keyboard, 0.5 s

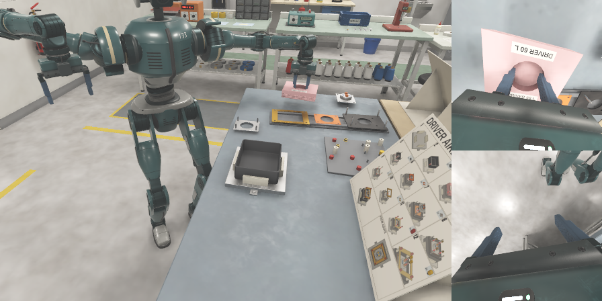R -499 368 866, 0 100 0, 79 0 61, 110. L 363 509 1306, 0 100 -1, 94 -1 -33, 46. Base. Camera 604, 0 56 83, 100 -1 0

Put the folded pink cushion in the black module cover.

L> a60 r14 s121 e22 z3
